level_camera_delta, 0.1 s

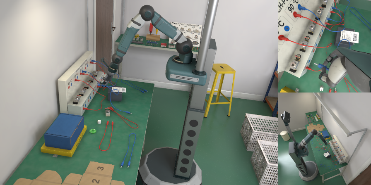R -205 830 1610, -53 64 -56, 14 71 69, 1, tips 17 34 107, 18 54 110, 7 45 63. Base. Camera 1824, 4 47 88, 100 -8 0

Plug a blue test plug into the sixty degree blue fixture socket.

R485565483500497500499t504525481i508472473m500500500 B500500500
